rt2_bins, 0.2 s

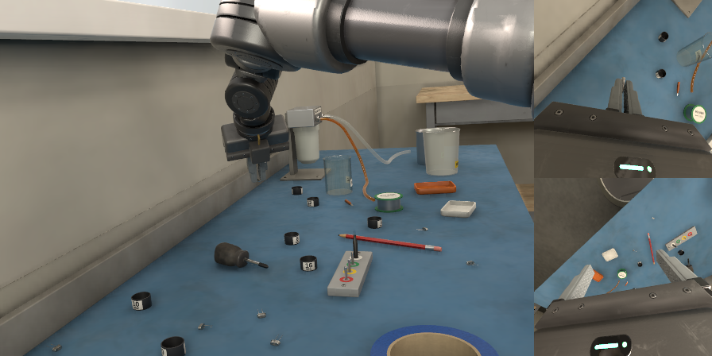R 367 -123 1151, 0 0 -100, 0 100 0, 110. L 752 6 946, 45 -41 -79, -60 -80 7, 6. Camera 56 684 1145, 69 -69 -21, -72 -69 -9

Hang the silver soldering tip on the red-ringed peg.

0 128 128 128 128 128 128 0 102 144 122 136 160 152 254
